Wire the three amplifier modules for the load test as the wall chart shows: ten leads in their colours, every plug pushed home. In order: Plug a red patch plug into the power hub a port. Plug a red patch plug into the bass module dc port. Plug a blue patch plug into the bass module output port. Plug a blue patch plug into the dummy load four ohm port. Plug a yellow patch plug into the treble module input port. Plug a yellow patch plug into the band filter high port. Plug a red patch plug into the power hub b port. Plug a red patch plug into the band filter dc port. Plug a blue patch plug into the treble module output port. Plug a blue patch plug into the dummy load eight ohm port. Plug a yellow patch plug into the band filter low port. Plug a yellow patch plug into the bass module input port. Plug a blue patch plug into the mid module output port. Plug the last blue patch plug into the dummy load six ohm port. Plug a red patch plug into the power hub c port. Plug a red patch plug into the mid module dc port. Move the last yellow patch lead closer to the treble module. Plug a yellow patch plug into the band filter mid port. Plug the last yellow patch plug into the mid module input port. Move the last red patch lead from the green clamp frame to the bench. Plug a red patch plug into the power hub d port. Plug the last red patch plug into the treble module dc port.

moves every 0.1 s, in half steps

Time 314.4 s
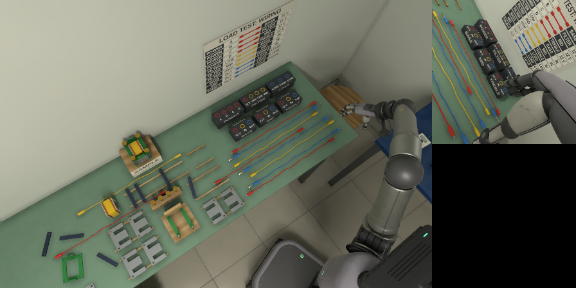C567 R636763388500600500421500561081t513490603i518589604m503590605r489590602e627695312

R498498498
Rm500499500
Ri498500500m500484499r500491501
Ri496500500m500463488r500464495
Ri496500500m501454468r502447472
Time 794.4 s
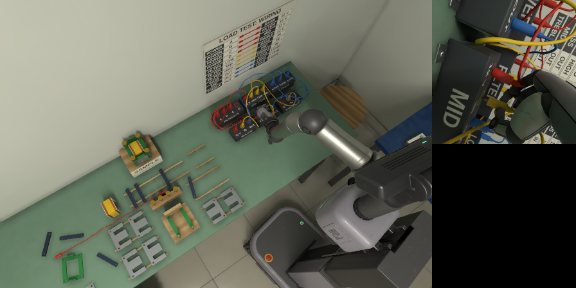C567 R563817432540548578414489551001t514528590i516546592m505538552r492536547e583727367

R500508498508500512500
R500514496508500514500
R502518496508500516500
R504520496508500516500
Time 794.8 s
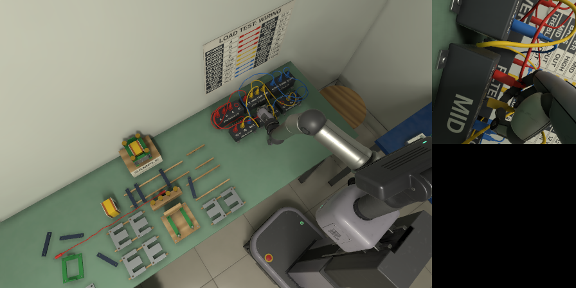C567 R562818432537548580415483550001t512528590i516546591m505538552r492536547e582730368

R506520498508500516500
R506522502508500514500
R502524504
R500526504
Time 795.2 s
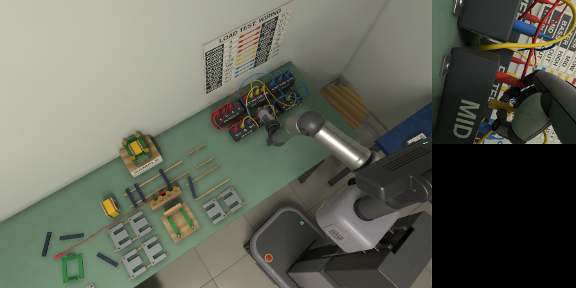C567 R563819433533547582417472549001t510529590i516546592m505538552r492536547e583733369

R500524500
R502520498500500500500
R502516498
hold
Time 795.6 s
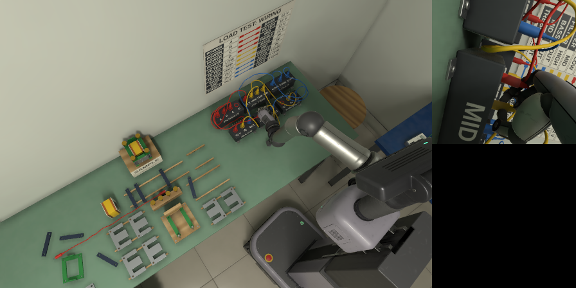C567 R563820433532546583418470549000t510529590i516546592m505538552r492536547e583734369

hold
R502506498494500488500t507518490
R502496498488500480500t507513493i503488492m500500502r500500501
R500494498484500472500t505504498i500499497m500500505r500498505
R500494498482500470500t504497500i499507500m500498506r500498507
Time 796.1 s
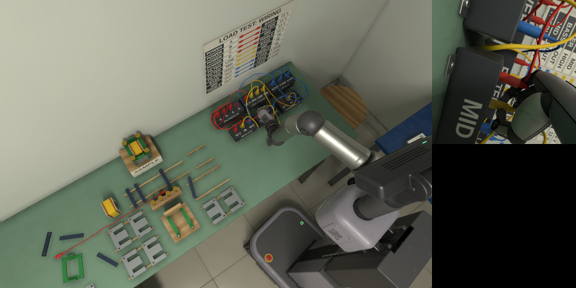C567 R563820433535547581416477550001t511529590i516546591m505537553r492536548e582731368

R500494498t503496501i499508501m500499507r500499505
R498492496t503496501i499507501m500500505r500500504
R494482486496500494500i499504501
R488470474496500500500t500499500i500501500m500500502
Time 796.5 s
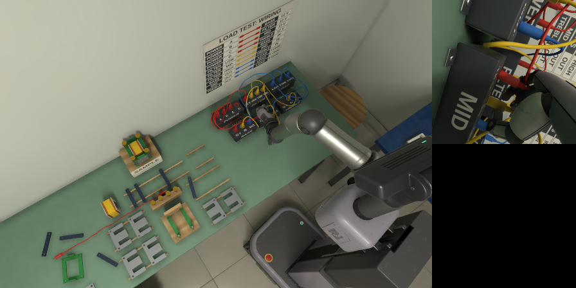C567 R563819432540548578415489551008t515525591i515555592m505536561r492534555e582728367

R484446468488500506500t499500500i500499500m500500501
R486426470478500510500t499501500e530408492
R490408472468500516500
R494398468462500520500t500496500i500504500
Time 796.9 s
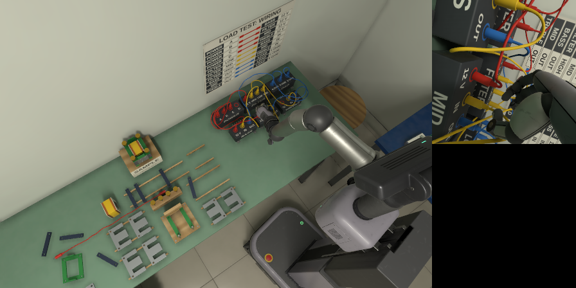C567 R560810428538557573415491552008t514525591i514555592m505536562r492534556e585716365

R495396456458500523500
R495400446456500525500
R493410442458500523500
R493424446462500520500
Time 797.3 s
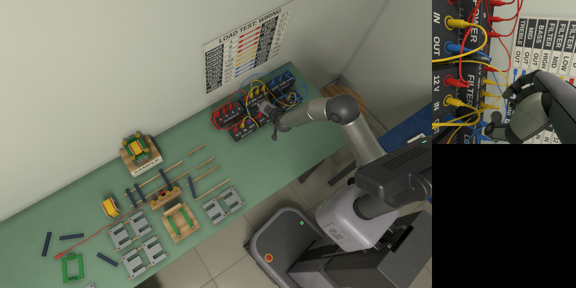C567 R559795420530576558416493553014t514521591i514559592m505536562r492534556e597698363

R495448460474500514500
R498470476
hold
hold
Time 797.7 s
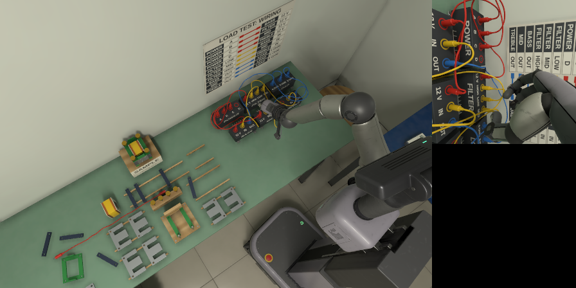C567 R559789415525584549416494554015t515521591i514559592m505536562r492534556e603691360

hold
hold
R500494500498510508500t500502499i500498499
R500488500496520516500t500507497i501493497m500500498r500500498
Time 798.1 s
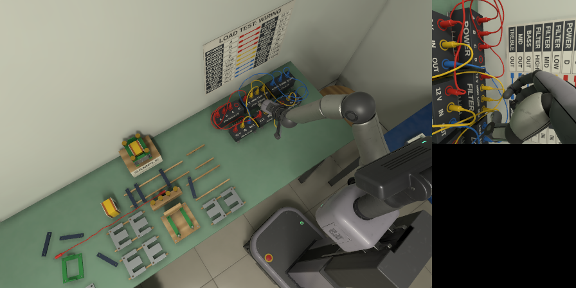C567 R559789415525584547417493556013t515522590i514557591m505537562r492534556e603691360

R498482500494528524500t500503499i500497499m500500499r500500499
R498478498492534528500t501507498i501494498m500500498r500500498e522492510
R500476498492536532500t500499501i500500501m500500501r500500501e526492512
R500476498490536532500t500497502i500502502
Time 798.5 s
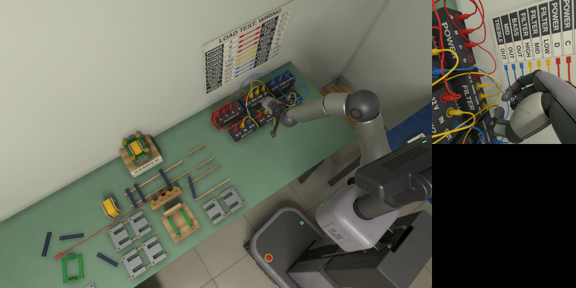C567 R559786415519590540431484570006t515526589i515553590m505536561r492534555e606690361

R500476500490538532500i499503502
R500478498490538532500
R500478498492538532500
R500478498492538532500
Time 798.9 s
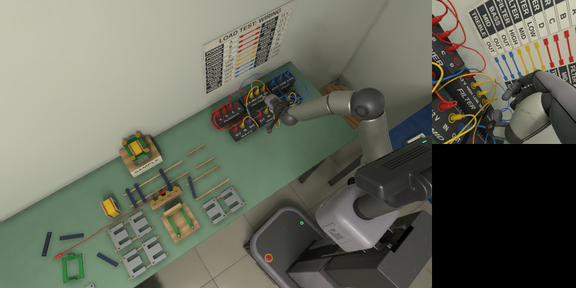C567 R558783415510594532449477583010t515523591i514555592m505536562r492534555e609689362

R502476498492538532500
R502476496492536534500
R502478496492536532500
R502478496490536532500
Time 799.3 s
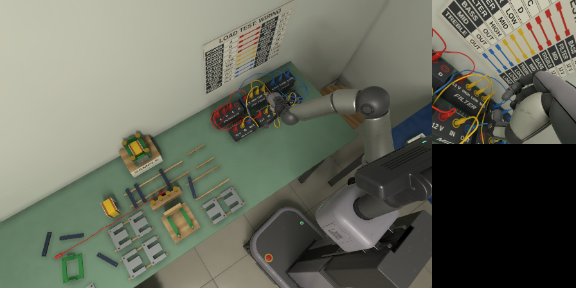C567 R558780414501596527469474591010t515523591i514555592m505536562r492534555e612687362

R502478496490538532500
R502478496490538532500
R502478496492538532500
R502480494492538532500
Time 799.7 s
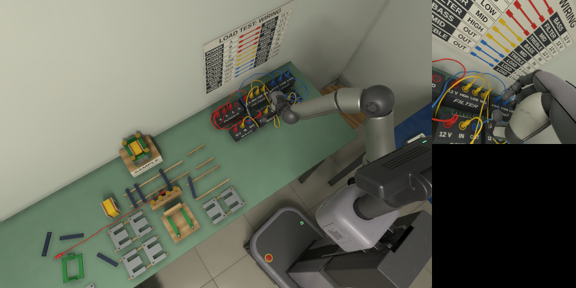C567 R558776414487597523495476597010t515523591i514555592m505536562r492534555e615687363

R502480494492538532500
R504480494492538532500
R504478494492538532500
R504478494490538532500
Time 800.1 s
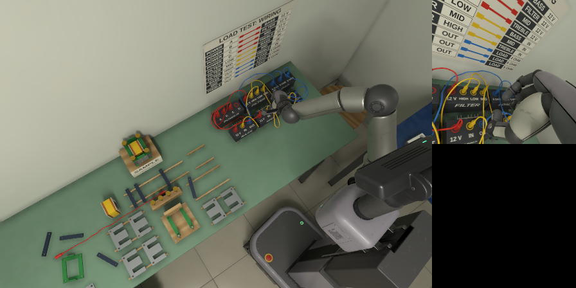C567 R558773413475594522519482597010t515523591i514555592m505536562r492534555e618686363

R502480494490536532500
R502480494490536532500
R502480494492536532500
R504480494492536530500
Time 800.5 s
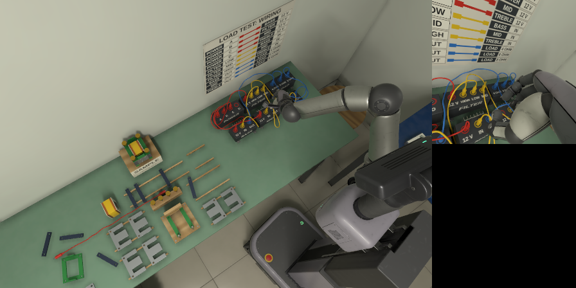C567 R559770413463590524540492591010t515523591i514555592m505536562r492534555e620685363

R502486494494526522500
hold
hold
R500498498500502502500
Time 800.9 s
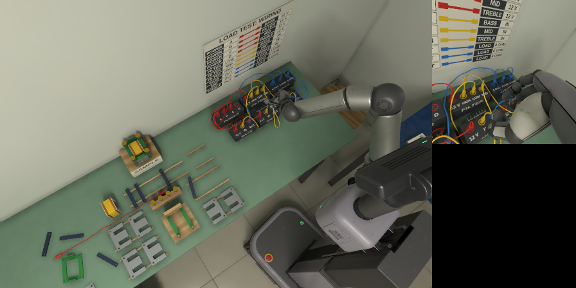C567 R559769412459588525548498588010t515523591i514555592m505536562r492534555e621685363

hold
R500498498
hold
B502503503
B506509509
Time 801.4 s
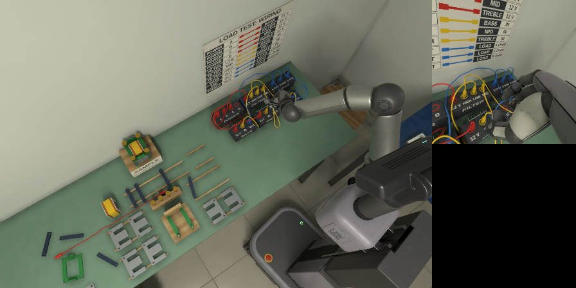C567 R558768412458587525548498588010t515523591i514555592m505536562r492534555e621685363

B511517517
B516524524
B520530530
B524536535
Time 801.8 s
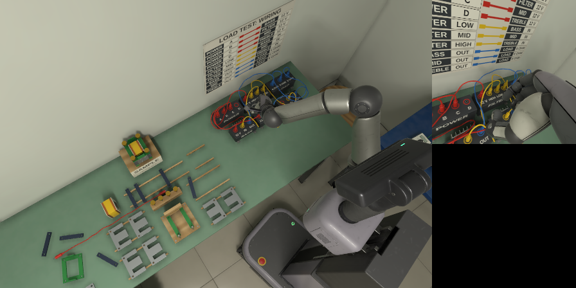C567 R535768405457587522541498591010t515523591i514555592m505536562r492534555e605685361

B527542541
B529547546
B532552551
B534556555
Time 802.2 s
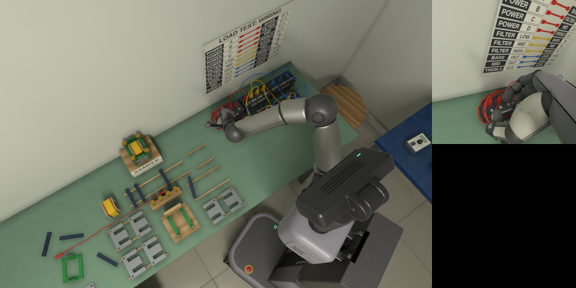C567 R496768387454587516528498596010t515523591i514555592m505536562r492534555e573685354

B536559558
B537561559
B538563560
B538563561
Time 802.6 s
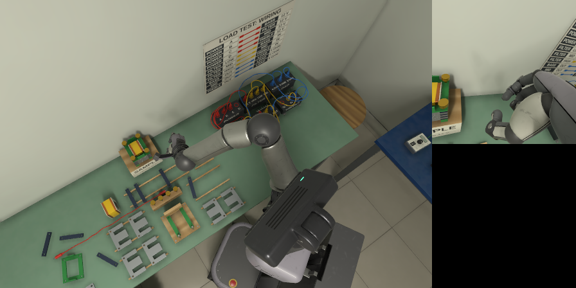C567 R456769361452588508513498599010t515523591i514555592m505536562r492534555e533685338

B538563562
B538562561
B537560558
B535556555
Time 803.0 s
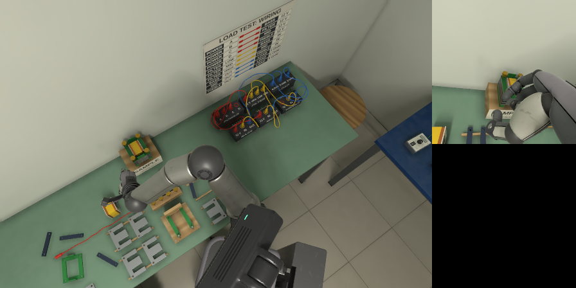C567 R411769319452588499493498600010t515523591i514555592m505536562r492534555e495685314

B533553552
B530549549
B527544544
B524538538
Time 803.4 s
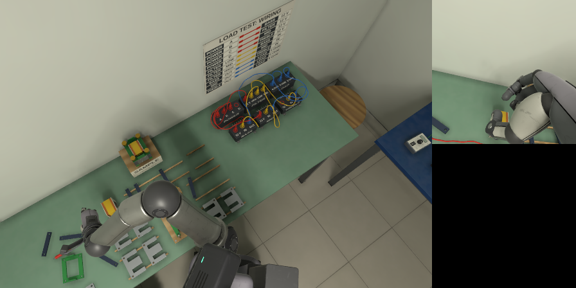C567 R386769285452588493480497598010t515523591i514555592m505536562r492534555e468685291

B521533532
B517526526
B513519519
B509512512
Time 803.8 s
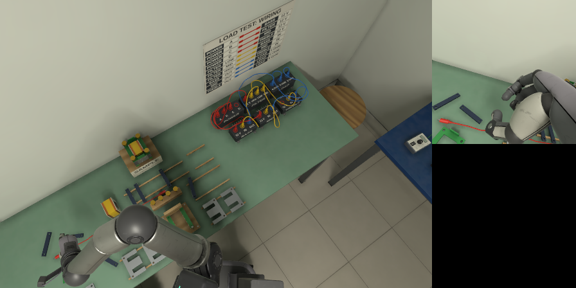C567 R374769266453588489473497596010t515523591i514555592m505536562r492534555e455685276

B504506506
hold
hold
hold
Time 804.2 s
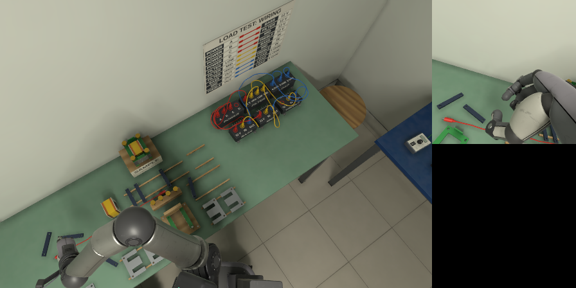C567 R374768265453587489472498596010t515523591i514555592m505536562r492534555e453685274

hold
hold
R492516500
R482536504
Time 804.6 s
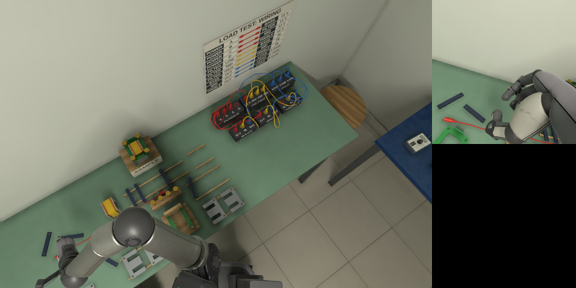C567 R373769265453588489472498596010t515523591i514555592m505536562r492534555e453685274

R466564508
R454584511
R442606513
R436620515
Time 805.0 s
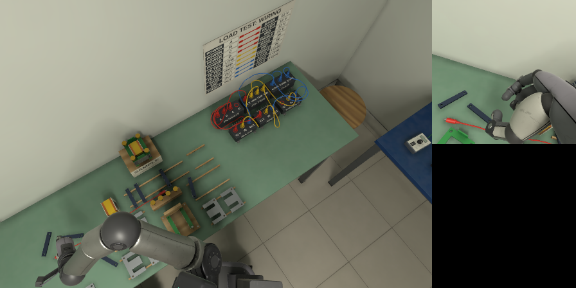C567 R366783267453588489473498596010t515523591i514555592m505536562r492534555e443692273

R432630515
R432634515
R436634511
R444630509
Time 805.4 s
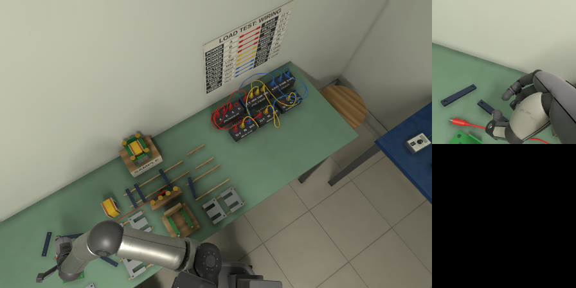C567 R356801269453588489473498596010t515523591i514555592m505536562r492534555e430709270

R454618503
R464604500
R474584496
R480566496
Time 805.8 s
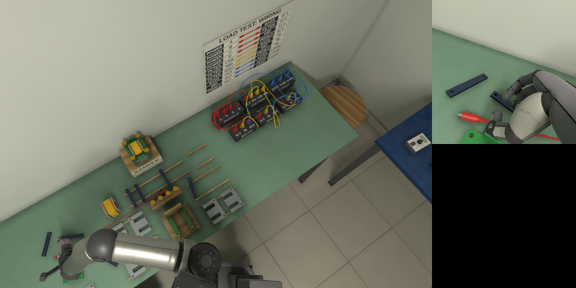C567 R349820270453588489473498596010t515523591i514555592m505536562r492534555e423725267

R488540496
R494520498
R500506498
hold
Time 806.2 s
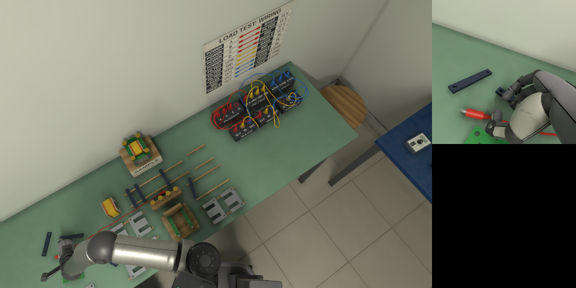C567 R348824269453588489473498596010t515523591i514555592m505536562r492534555e422730266

hold
R492508494490500498500
R482518488482500494500
R476528486474500492500
R474532484472500492500
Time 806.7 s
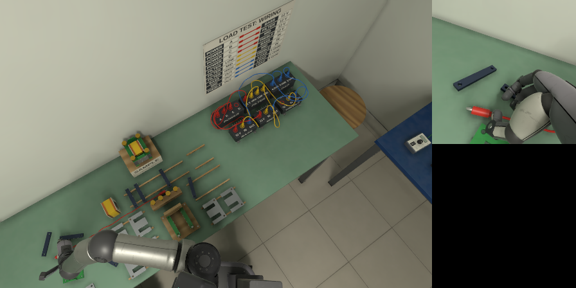C567 R346826268455588482473505596011t515523591i514555592m505536562r492534555e422733267

R480532488476500494500
R486530490482500496500
R492526494
R498522498
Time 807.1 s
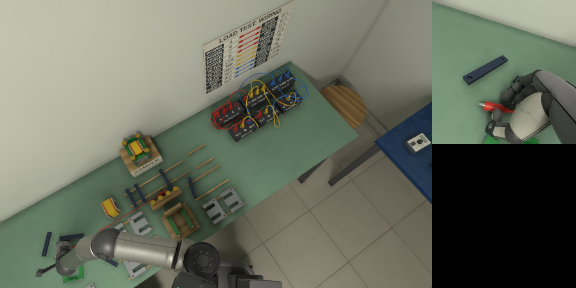C567 R343831266458587473473517595011t515523591i514555592m505536562r492534555e422740269

R498514502
R496506508
R492502512
R492498514
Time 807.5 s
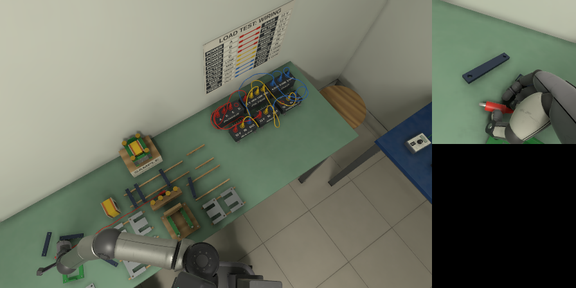C567 R342833267458586472473517595011t515523591i514555592m505536562r492534555e422742270

R490498514
R490496514502500502500
R490498514508500504500
R492498512518500506500
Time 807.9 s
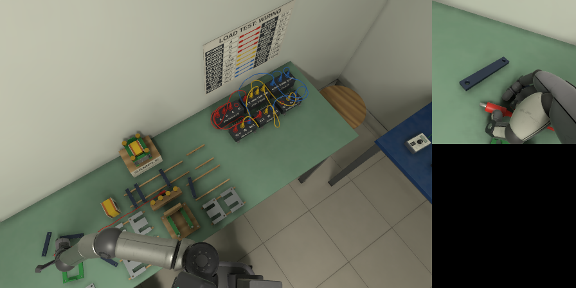C567 R341833269458586472473517595011t515523591i514555592m505536562r492534555e422744270

R496502508526500508500
R498506504530500508500
R500506500526500508500
R500504498518500506500
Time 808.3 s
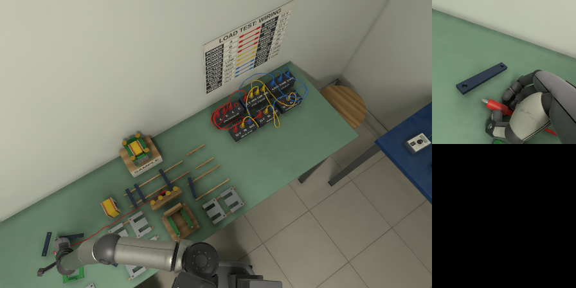C567 R339834271454588485473502596011t515523591i514555592m505536562r492534555e421746266

Ri500501500
hold
R502502498502500500500t499500500
Rt499504500i500496500
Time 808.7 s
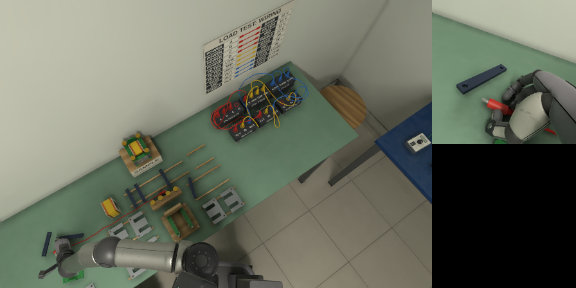C567 R339834271453587488472498596011t515523590i514556592m505536562r492534555e421747264

Rt500505500i501495500
Ri501495500
R500502500i501495500
Ri500495500
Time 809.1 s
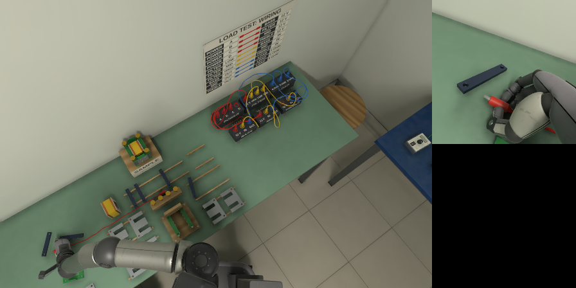C567 R339834271453587489472497596004t515527590i515551592m505536562r492534555e421747264

Rt499501500i500495500
Rt499499500i500498499
Rt500504498i501495497m500500498r500500498
Rt500508496i502492495m500500497
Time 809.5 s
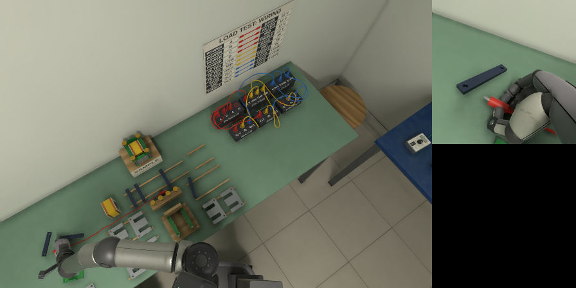C567 R339834271453587489472497596003t515527590i515547592m505536562r492534555e421747264

Rt500510496i502490495r500500497
R502498500m500500497
R502492500r500500498
R502484502m500500497r500500498
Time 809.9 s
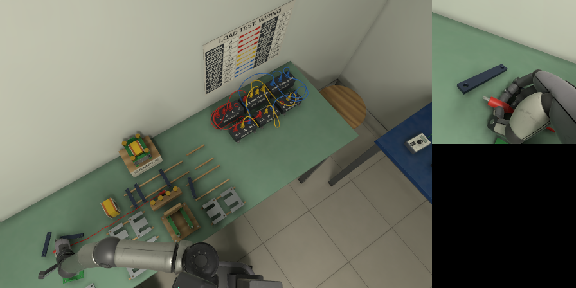C567 R339834271453587489472498596001t515528590i517546591m505537558r492534552e421747264

R508468504t500508497i500493496r500500498
R514454506t501505498i500495497m500500497r500500498
R524444510t500504498i500496498r500500498
R530442514t501504498r500501498
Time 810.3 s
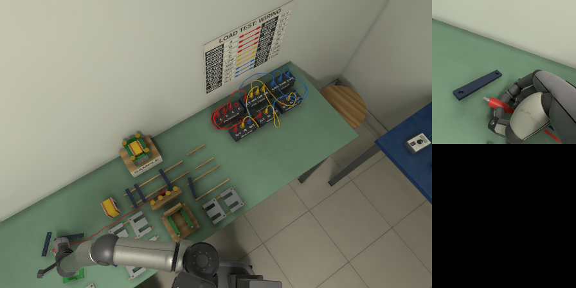C567 R341829272453587489472497596002t514527590i516546591m505537555r492534549e421740266

R524456512m500501499
R516472506
R508488502
hold
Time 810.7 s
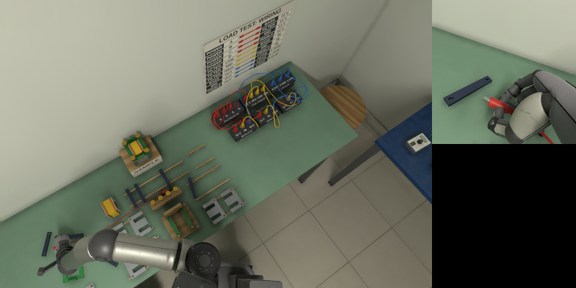C567 R344824274453587489472498596002t515527590i516546592m505537554r492535548e422733268

hold
hold
hold
Re504508524
Re507518542
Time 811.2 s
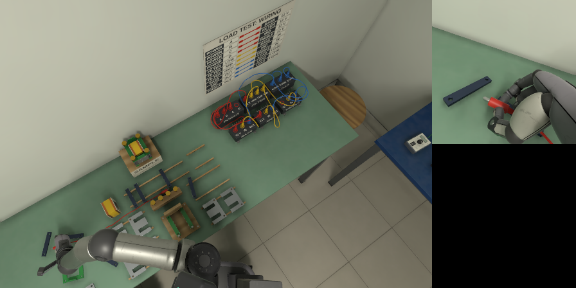C567 R344824274453588489473498596002t515527590i516546592m505538553r492535548e422733268

Re509528556
Re513532560
Re515538560
Re517542558
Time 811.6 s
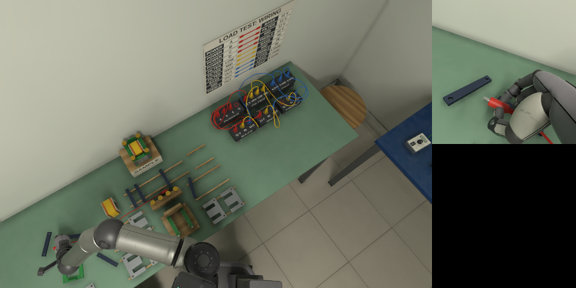C567 R344824274453588489472498596002t515527590i516546592m505538553r492535548e424738277

R506482500
R514462500
R522434498t499504499r500501499
R532410498e527438546
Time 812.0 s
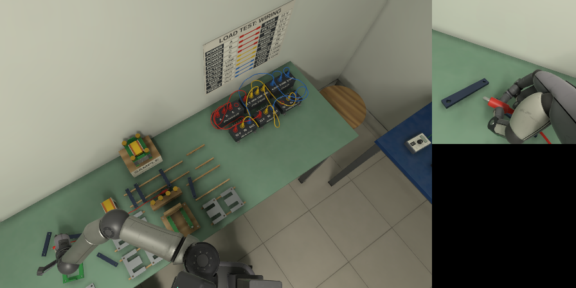C567 R345820274453588489473498596002t515527590i516546592m505538553r492535548e426738284

R540388497
R546370497t500505498
R552360499500498502500t501506497i501495497
R558356503500496504500t501507497i501494497m500500499
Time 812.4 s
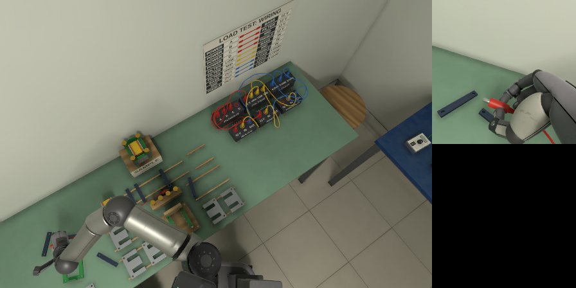C567 R351801274452587489472497596002t513527590i516546591m505538553r492536547e432725292

R564358511500492506500t501508497i501493496
R568360521500488508500t501509496i502492495
R572364531498484512500i502491495
R576368537498480514500e627474592
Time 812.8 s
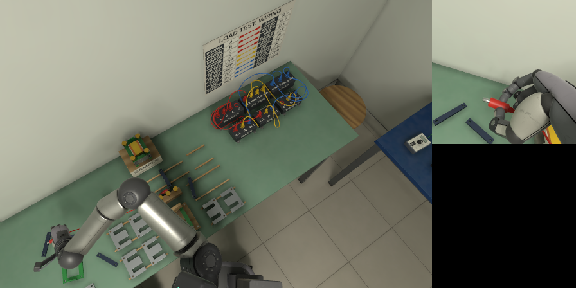C567 R361779277449585486467496594002t513528590i518546591m505538553r492536547e446713303

R581372543498476518500
R583376547498474520500t502509495e649540600
R585378549498472522500e651572592
R587380549496472522500e641608578
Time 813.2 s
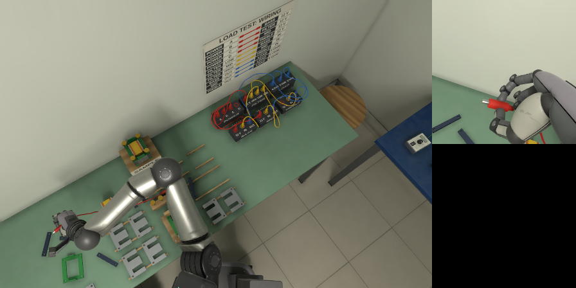C567 R372762284444580479457494590001t513528590i519546591m505538553r492536547e468716319

R589386551496474520500e627638562
R593392555496476518500t503510495
R599402563498480516500e594650523
R607410569498482514500e588630505
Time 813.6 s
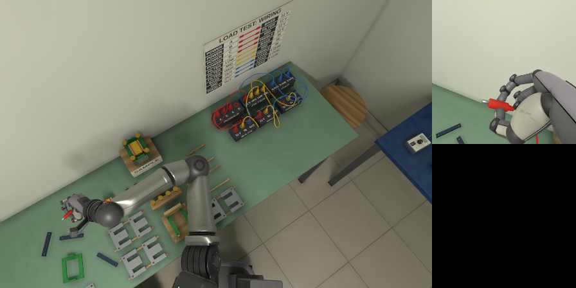C567 R387742293439573468445490583001t513528590i519546591m505538553r492536547e486738327

R613418573498486512500
R617424574498486510500e574594487
R617430576498488510500t504510495e564580483
R615436574496490512500e554568479
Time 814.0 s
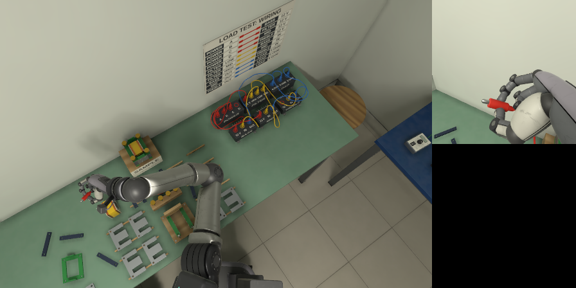C567 R404730305437568462439487578001t513528590i519546591m505538553r492536547e498754326

R617442576494490516500e552562475
R619448576492492518500e546562473
R617456574490492520500e546552473
R611458569490494522500e540544475
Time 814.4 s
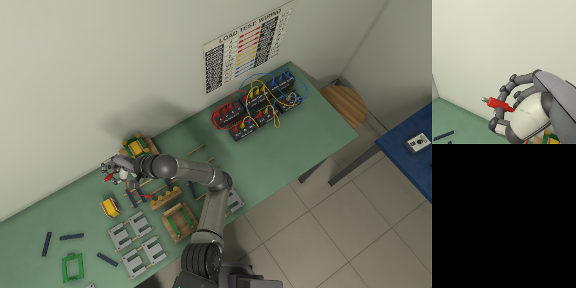C567 R420722315434562458437485576002t514528590i519546591m505538553r492536547e505764322

R591452557488494522500e526526484
R571442543488494524500t504509495i498493495
R548426527488494524500t503506497i497495497e504484504
R530410516490494524500t502505498i498497498e496466514
